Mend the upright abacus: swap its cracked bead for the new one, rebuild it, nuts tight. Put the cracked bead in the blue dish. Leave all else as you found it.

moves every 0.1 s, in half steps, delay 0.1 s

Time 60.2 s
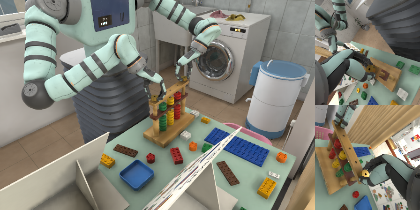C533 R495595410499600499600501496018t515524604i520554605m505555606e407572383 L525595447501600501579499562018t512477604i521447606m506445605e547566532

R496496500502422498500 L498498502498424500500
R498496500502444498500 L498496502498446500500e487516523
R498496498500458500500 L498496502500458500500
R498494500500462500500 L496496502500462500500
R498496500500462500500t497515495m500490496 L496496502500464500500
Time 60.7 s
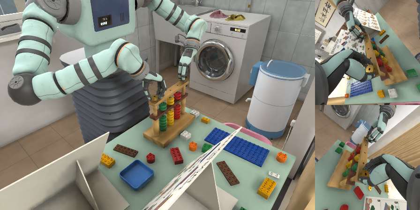C533 R495595410500600500585500553018t514524604i520554605m505555606e408567379 L525595447500600500530500595018t512477604i521447606m506445605e544570538

R498496500500462500500 L498496502500464500500
R498496500500462500500e524496499 L498496502500464500500
R500494500500462500500 L498496502500462498500t504483495i497510496
R500494502500462500500 L500496502500462498500e487518492
R498496502500462500500 L500496502500464500500
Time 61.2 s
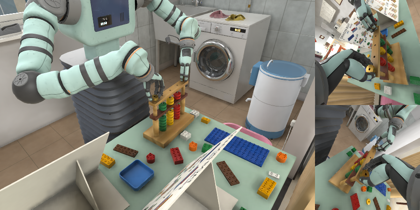C533 R495595410500600500560500580018t513524604i520554605m506555606e413565378 L524595447500600500494500600018t513477604i521447606m506445605e541573538

R498496502500462500500 L498496502500462500500
R500494502500462500500 L498496502500462500500
R500494502500462500500 L498496502500464500500
R500496502500464500500 L498496502500462498500
R500494502500464500500 L498496502500462498500
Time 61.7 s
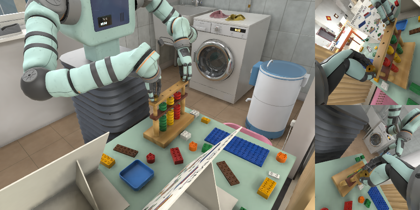C533 R495595410500600500530500595018t513523604i520553605m506555606e419563378 L524595447499600500462500593018t513477604i520447605m505445605e539576535

R498494502498462500500 L498496502500464500500
R498496502498462502500 L500496502500462500500
R500496502500462502500t500513497i499496499m499491497 L498498502500462500500
R500496502500462500500t500511497i499497499m499492497 L498498502500464498500
R500496502500464500500t501512497 L498496502500462498500
